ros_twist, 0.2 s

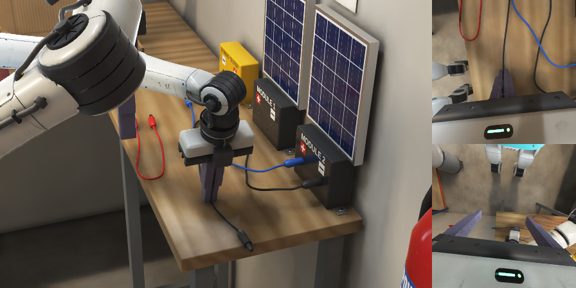R 373 3 285, 0 0 -100, 0 100 0, 128. L 547 118 15, -3 26 -97, 100 8 0, 3. Camera 260 -918 767, 24 83 -51, 96 -27 1

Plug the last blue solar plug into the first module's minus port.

right_twist: {linear: {x: 0.000, y: 0.000, z: 0.000}, angular: {x: 0.00, y: 0.00, z: 0.00}}
right_gripper: {position: 0.128}
left_twist: {linear: {x: -0.002, y: 0.038, z: 0.037}, angular: {x: 0.00, y: 0.00, z: -0.02}}
left_gripper: {position: 0.000}
